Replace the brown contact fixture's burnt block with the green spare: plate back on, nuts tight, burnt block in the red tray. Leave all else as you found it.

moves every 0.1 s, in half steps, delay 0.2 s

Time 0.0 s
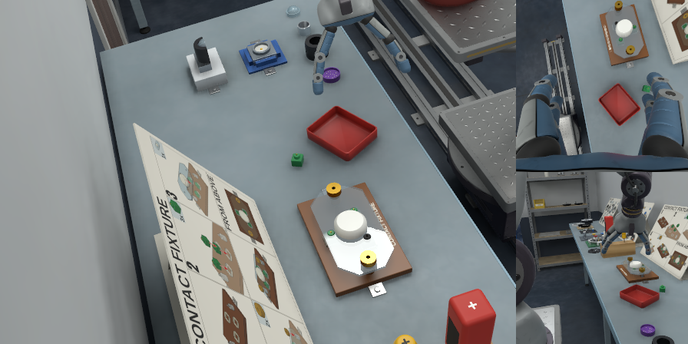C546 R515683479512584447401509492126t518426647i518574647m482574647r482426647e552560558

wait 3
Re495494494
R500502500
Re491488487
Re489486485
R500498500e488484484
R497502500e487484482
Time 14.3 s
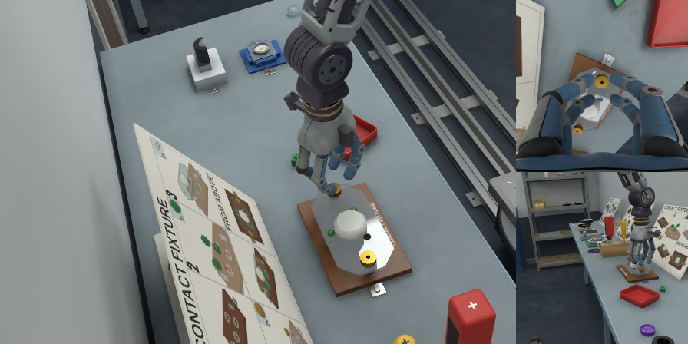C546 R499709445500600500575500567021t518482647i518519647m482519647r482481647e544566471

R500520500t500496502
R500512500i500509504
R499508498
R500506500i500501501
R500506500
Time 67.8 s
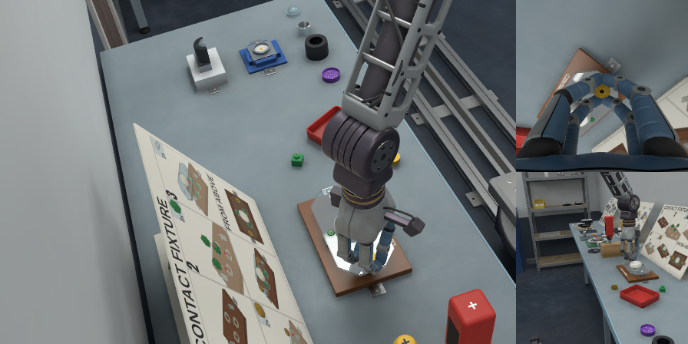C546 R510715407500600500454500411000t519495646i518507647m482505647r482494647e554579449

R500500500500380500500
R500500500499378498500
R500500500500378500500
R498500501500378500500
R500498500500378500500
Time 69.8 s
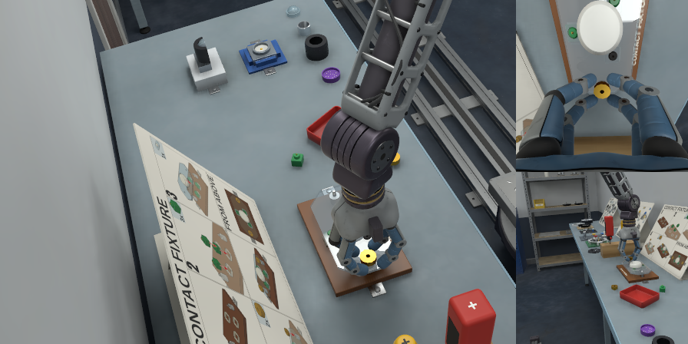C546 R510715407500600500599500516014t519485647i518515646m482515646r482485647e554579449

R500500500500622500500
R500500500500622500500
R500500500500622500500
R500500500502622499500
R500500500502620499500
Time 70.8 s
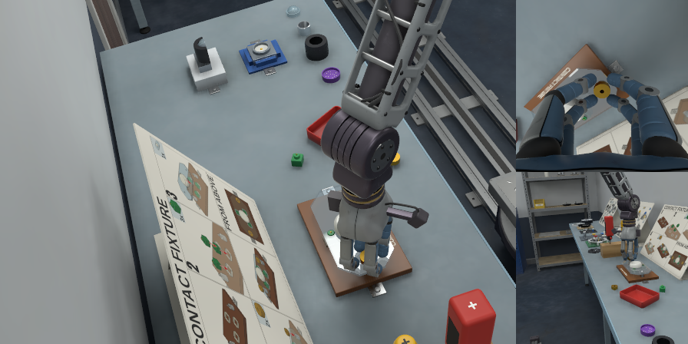C546 R510715407500600500442500419014t519485647i518515646m482515646r482485647e554579449

R500500500500622500500
R500500500500620500500
R500500500500620500500
R500500500500622500500
R500500500502622499500
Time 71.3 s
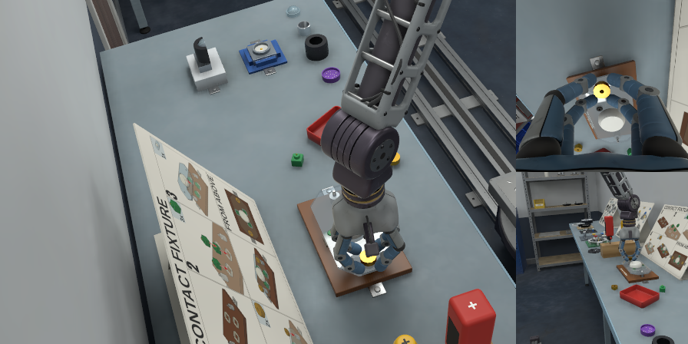C546 R510715407500600500400500506014t519485647i518515646m482515646r482485647e554579449

R500500500502622499500
R500500500500622500500t500502500i500499500m500499500r500502500
R500500500501622502500t500505500i500495500m500495500r500505500
R500500500500620500500t500505500
R500500500500620500500t500505500i500495500m500495500r500505500
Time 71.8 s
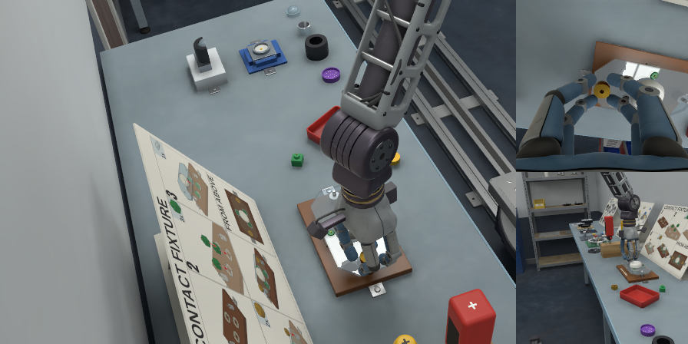C546 R510715407500600500462500593014t519486647i518515646m482515646r482485647e554579449

R498500501500614500500t500505500i500495500m500495500r500505500
R500500500502572499500t500505500i500495500m500495500r500505500
R500500500500526500500t500504500i500495500m500499500r500505500
R500500500500504500500t500503499i500497499m500496499r500504499
Rt500507497i500491496m500490496r500509496
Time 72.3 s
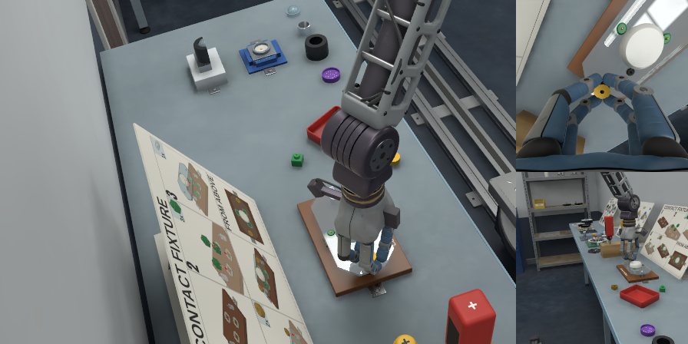C546 R510715408500600500555500583000t519493647i518508647m482509647r482492647e554579449

Rt500510496i500487494m500485494r500513494
R500500500500492500500t500508496i500489495m500489495r500510495
R500500500500450500500
R500500500500404500500
R500500500500384500500
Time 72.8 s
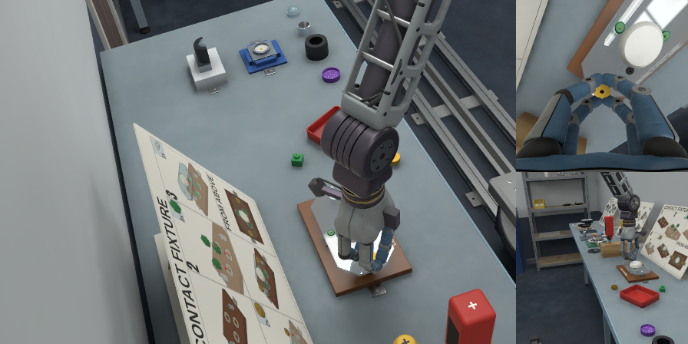C546 R510715407500600500552500586000t519496647i518507647m482506647r482494647e554579449

R500500500498380501500t500508497i500488495m500489495r500512495
R500500500498378501500t500509496i500487494m500488494r500513494
R498498501500378500500t499510495i500486493m500486493r500514493
R500500500500378500500
R500500500500380500500
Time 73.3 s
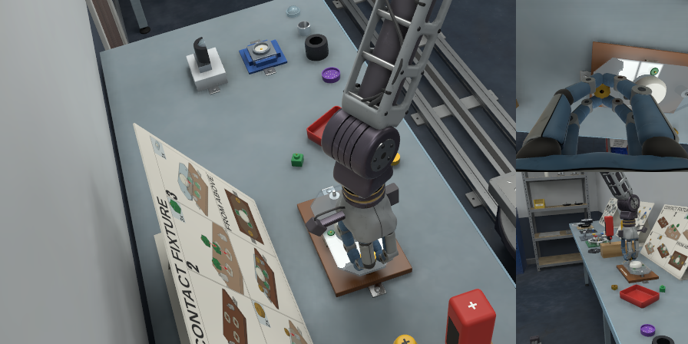C546 R510715408500600500440500580000t519496647i518507647m482506646r482494647e554579449

R500498500500380500500m500487494
R500500500500378500500
R500500500500378500500
R500498500500378500500
R500498500499378498500
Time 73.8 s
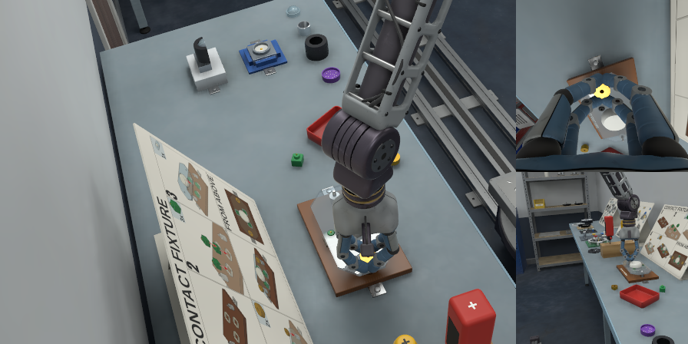C546 R510715407500600500400500492000t519496646i518507647m482506646r482494646e555579449

R500500500499378498500
R500500500500380500500
R500500500500380500500
R500500500500378500500
R500500500500378500500
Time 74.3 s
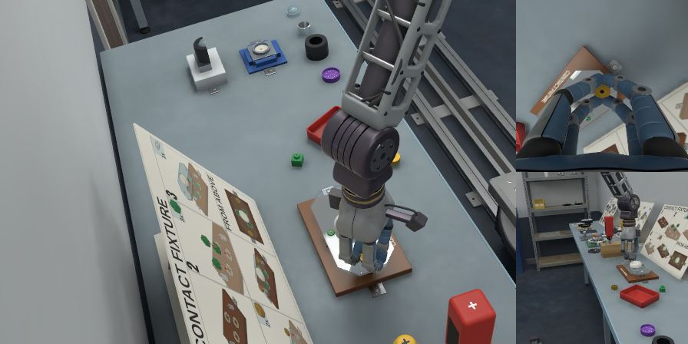C546 R510715407500600500464500407000t519496646i518507647m482506646r482494646e554579449

R500498500500378500500
R500500500500378500500
R500500500500378500500
R500500500500380500500
R500498500500380500500
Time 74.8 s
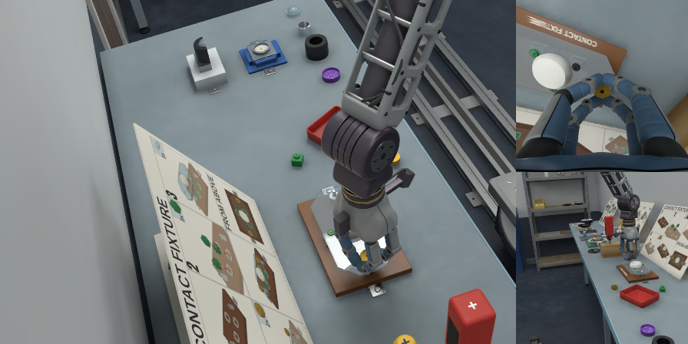C546 R510715407500600500568500427000t519496646i518507647m482506646r482494646e554579449

R500500500500378500500
R500500500500378500500
R500500500500386500500t500509496
R500500500500426500500t500504497i500491496m500492496r500508496
R500500500500472500500t500496500i500500499m500502499r500498499
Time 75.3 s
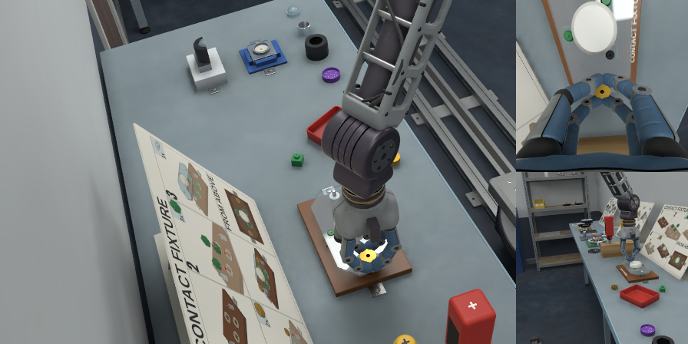C546 R510715407500600500596500529000t519496646i518507647m482506646r482494646e555579449

R498500501500494500500t500490500i500507500m500508500r500492500
Rt500491500i500508500m500509500r500491500
Rm500508501
hold
R500500500500508500500m500501500
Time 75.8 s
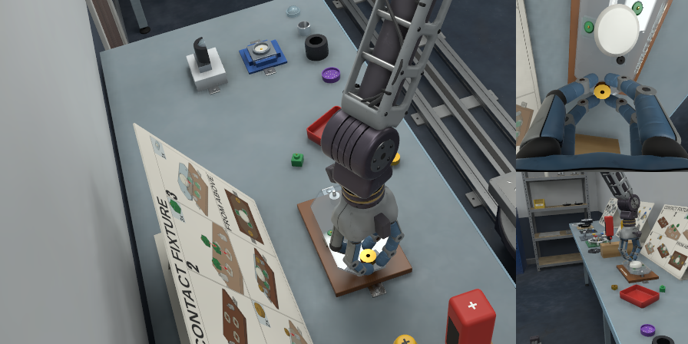C546 R510715408500600500587500550010t519487646i518513646m482513646r482487646e554579449

R500500500500550500500
R500500500500596500500
R500500500500618500500
R500500500500620500500
R500498500500620500500
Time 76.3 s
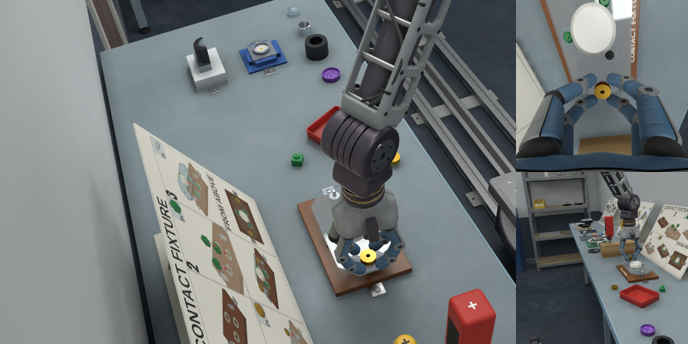C546 R510715408500600500600500494013t519486646i518515646m482515646r482485646e554579449

R500498500500622500500
R500500500500622500500
R500500500500622500500
R500500500500622500500
R500500500500620500500
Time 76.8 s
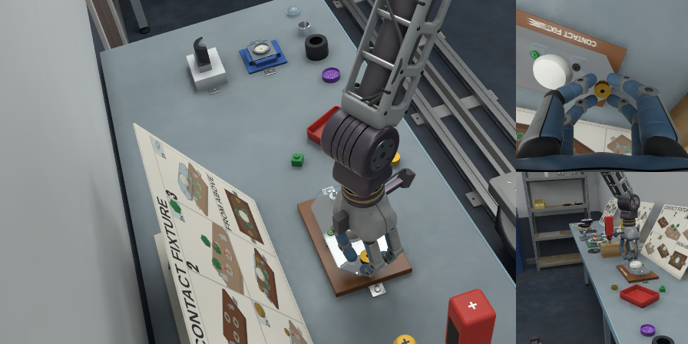C546 R510715408500600500548500412013t519486646i518515646m482515646r482485646e554579449

R500500500500620500500
R500500500500622500500
R500500500500622500500
R500500500500622500500
R500500500500620500500
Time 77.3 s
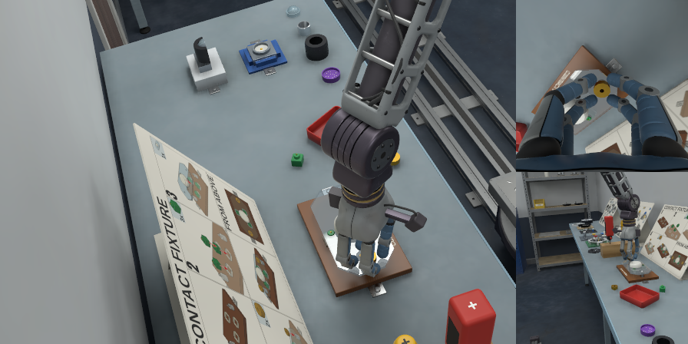C546 R510715408500600500442500419013t519486646i518515646m482515646r482485646e554579449

R500500500500620500500t500501500i500499500m500499500r500501500
R500500500500622500500t500504500i500495500m500496500r500504500
R500500500500622500500
R500500500500622500500t500504500i500495500m500496500r500504500
R500500500500612500500t500504500i500495500m500496500r500504500
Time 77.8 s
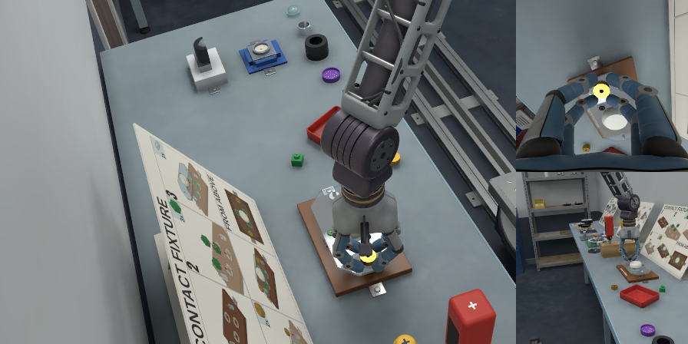C546 R510715408500600500401500517009t519488646i518513647m482513646r482487646e554579449

R500500500500572500500t500504500i500495500m500496500r500504500
Rt500504500i500495500m500496500r500504500
Rt500504500m500495500r500499500
Rt500502499i500496498m500497499r500503499
R500500500500492500500t500506497i500490495m500492496r500509496
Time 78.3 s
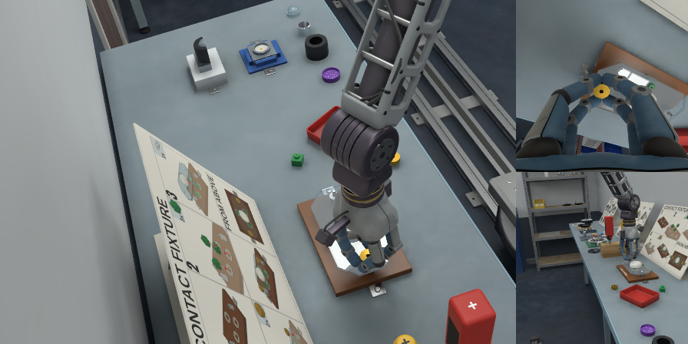C546 R510715408500600500432500573000t519493647i518507647m482508647r482491647e554579449

R500500500500450500500t500509495i500485493m500488494r500515494
R500500500500406500500t500510496i500485493m500488494
R500500500500384500500
R500500500500378500500
R500500500500378500500
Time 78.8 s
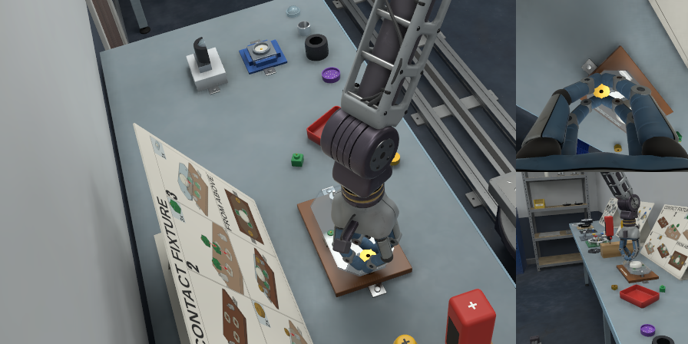C546 R510715408500600500407500535000t519495646i518506646m482505646r482494646e554579449

R500500500500378500500
R500500500500378500500r500513494
R501500502499378498500m500488495
R501500502499380498500
R500500500500380500500
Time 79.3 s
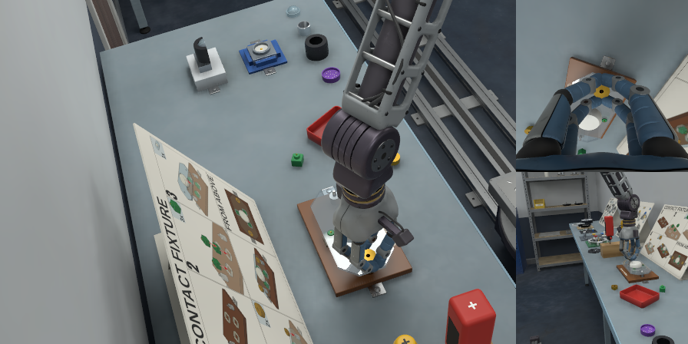C546 R510715407500600500428500431000t519496646i518504646m482505646r482494646e555579449

R500500500500378500500t499507496
R500500500500378500500
R498500501500378500500m500488494
R500500500500378500500
R500500500500378500500
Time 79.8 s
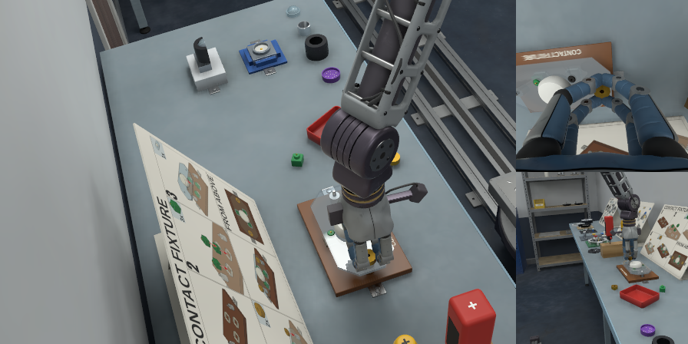C546 R510715407500600500541500409000t519497645i518504646m482504646r482494646e554579449

R500498500498378501500
R500498500498378501500
R500500500500380500500
R500500500500380500500
R500498500500386500500
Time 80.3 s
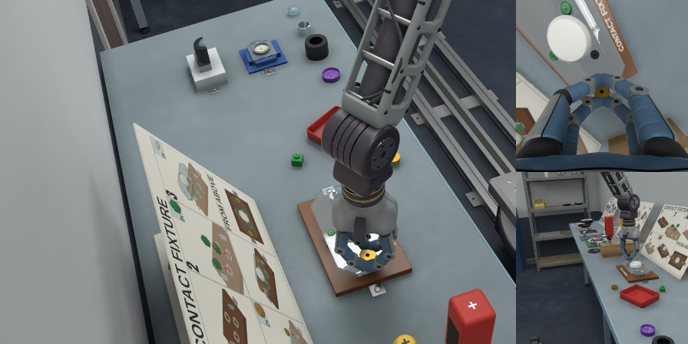C546 R510715407500600500599500487000t519496645i518503645m482503645r482497645e554579449

R500492500500428500500
R500486500500474500500
R500484500t500506498i500491496m500492497r500508497
R500484500500500500500t500507497i500490495m500491496r500509496
Rt500506498i500492497m500493497r500507497
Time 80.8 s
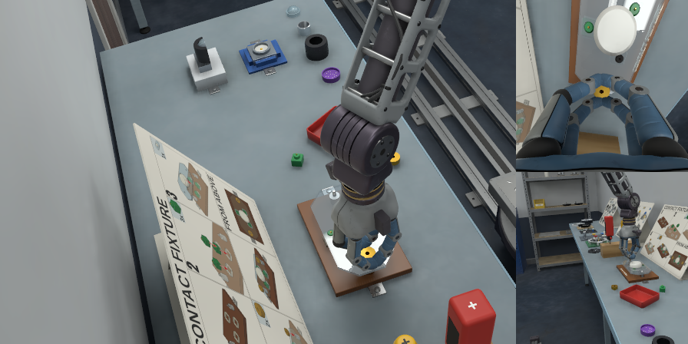C546 R510713407500600500587500550000t519496646i518502645m482503645r482496645e555578449

Rm500494497
hold
Rr500507497
R500500500500504500500i500492496
R505498496500520500500
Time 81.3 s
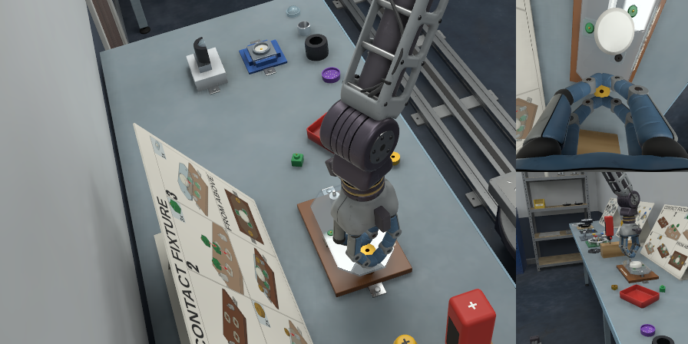C546 R510711407500600500587500550000t519496646i518503647m482503645r482497645e555576450

R513498491500540500500
R524498482500572500500r500506497
R532498477500598500500
R536498474500612500500t499506497i500490495m500492496r500508496
R537498476500616500500t499507497i500489495m500491496r500509496
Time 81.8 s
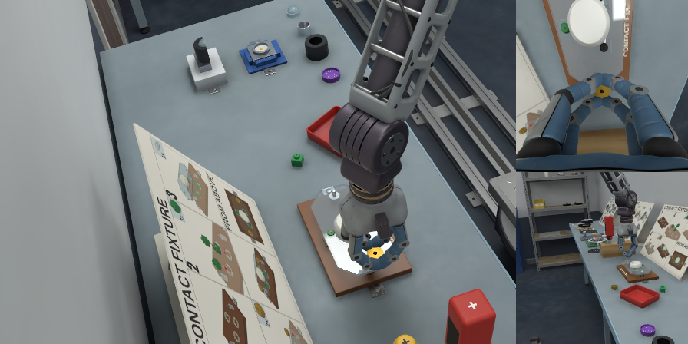C546 R513711405500600500599500512000t519497646i518503646m482503645r482496645e557575448

R539498475502616499500t499508496i500487494m500489495r500511495
R536498474502616499500i500488494m500490495
R536500474500616500500t500506497i500491495m500492496r500508496
R537502476500614500500t500507497i500490495m500491496r500509496
R534522478500602500500t500508496i500488494m500490495r500511495
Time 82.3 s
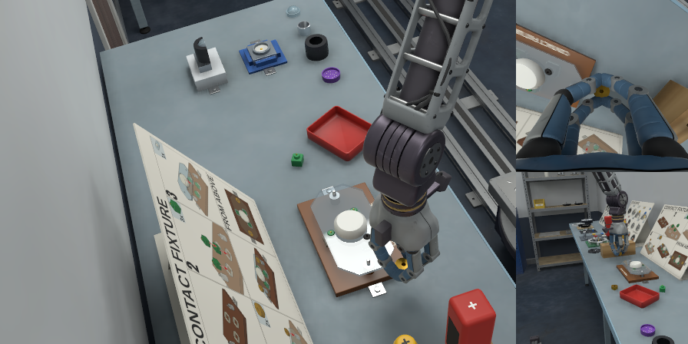C546 R523710398500600500558500419000t519496646i518503646m482503645r482496646e562574444

R526544481500584500500t499508496r500511495
R515556489500550500500t499507497i500490496m500492497r500509496
R505554496t499508496i500489495m500491496r500510495
R499540498t499507497i500491496r500509496
R500520500t500504498i500494497m500495498r500505498
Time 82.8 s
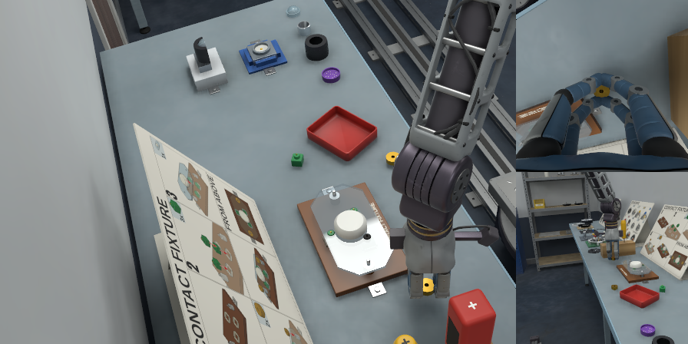C546 R530720394500600501491500400000t519496646i518503646m482503646r482496646e566579438

R500506500t500500499i500498498m500499499r500501499
R498504501t500493500i500507500m500508501r500493500
R498504501t499488501i500513501m500513501r500488501
R500504500t499487501i500514501m500514501r500487501
Ri500512501m500512501r500491501
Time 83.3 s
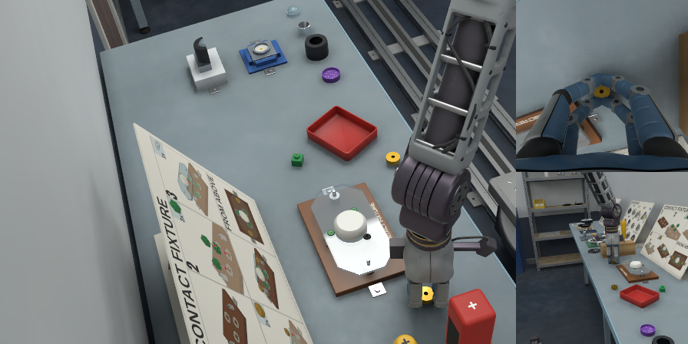C546 R530724394500600500491500400000t519493646i518505646m482505646r482494645e565584437

R500502500t500497500i500505500m500504500r500496500
Ri500503500r500499500
Rm500499500
hold
Ri500499500m500499500
hold
R501494502m500499500
R501482502t500498500i500501500m500501500r500498500
R500462500t500494500i500505500m500506500r500494500
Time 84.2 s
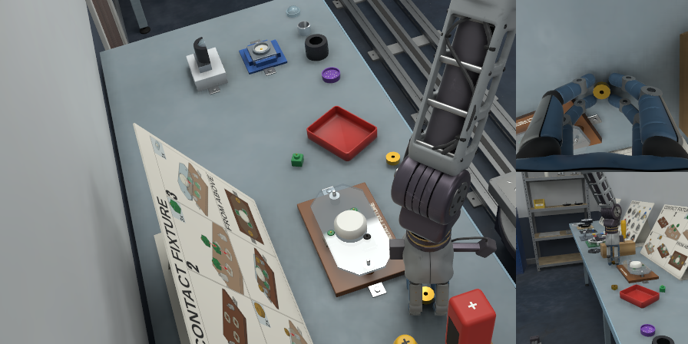C546 R530724394500600500491500400018t518483647i518517646m482517646r482483646e565584438

R498446501500504500500t500491500i500509500m500509500r500491500
R491436511500524500500t500490500i500511500m500511500r500489500
R480436524500548500500t500489500i500512500m500512500r500489500
R469456539500576500500t500492500i500509500m500509500r500491500
R462478550500598497500m500506500
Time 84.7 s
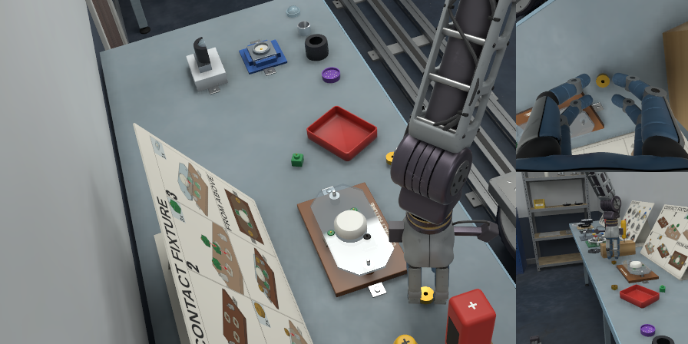C546 R529714395499600500484500401034t518474647i518525646m482525647r482475647e566575440

R458494555500608497500
R458498555500610500500
R458500555501610502500
R456500556500612500500
R456500556500612500500
